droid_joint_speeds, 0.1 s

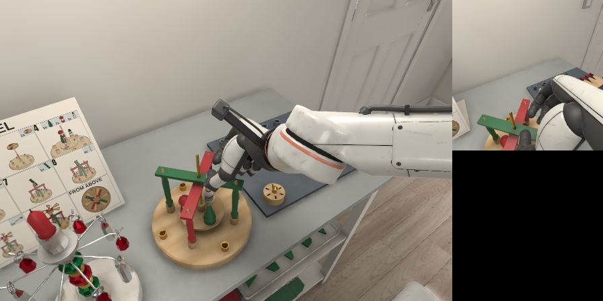R joints -32 -16 125 -54 47 105, 546 215 203, 36 46 -81, 70 -71 -9, 14, tips 24 42 155, 24 92 157, 9 61 105, -14 56 93, -31 56 83. Torso joints 395. Base. Camera 188 417 644, 61 -40 -68, -55 -84 1

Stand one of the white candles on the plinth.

[0.00, 0.00, 0.00, 0.00, 0.00, 0.00, 0.90, -0.007, -0.017, 0.025, 0.000, 0.026, 0.031, -0.005, -0.001, 0.028, 0.000, 0.000, 0.000, 0.000, 0.000, 0.000, 0.000, 0.000, 0.000, 0.00]
